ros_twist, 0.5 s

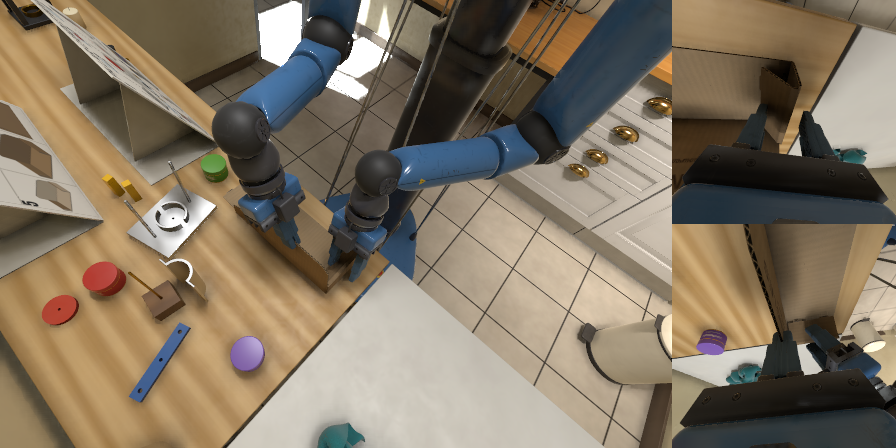R 449 4 111, 0 43 -91, -100 0 0, 2. L 392 104 46, 34 16 -93, 1 99 17, 46. Base. Camera 630 183 634, -44 -23 -87, -65 75 13

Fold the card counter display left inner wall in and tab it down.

right_twist: {linear: {x: 0.000, y: 0.000, z: 0.000}, angular: {x: 0.00, y: 0.00, z: 0.00}}
right_gripper: {position: 0.000}
left_twist: {linear: {x: 0.001, y: 0.000, z: 0.000}, angular: {x: 0.04, y: 0.00, z: 0.00}}
left_gripper: {position: 0.008}
cmd_vel: {linear: {x: 0.000, y: 0.000}, angular: {z: 0.000}}
